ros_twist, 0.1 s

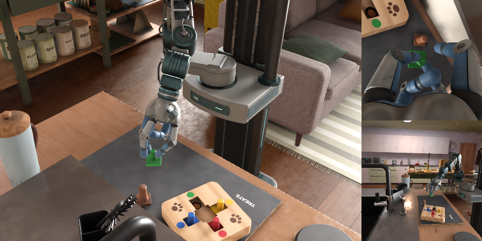R 554 119 934, 48 6 -88, 13 -99 1, 13, tips 0 -18 158, 48 0 158, 0 14 159, 23 0 98. Camera 1205 759 1712, -62 -51 -59, -64 77 0

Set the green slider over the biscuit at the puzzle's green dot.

twist: {linear: {x: 0.023, y: 0.237, z: 0.025}, angular: {x: -0.02, y: 0.01, z: 0.55}}
gripper: {position: 0.000}
thumb: {thumb_x: 0.000, thumb_y: 0.000, thumb_z: 0.000}
index: {index_x: 0.000, index_y: 0.000, index_z: 0.000}
middle: {middle_x: 0.000, middle_y: 0.000, middle_z: 0.000}
ring: {ring_x: 0.000, ring_y: 0.000, ring_z: 0.000}
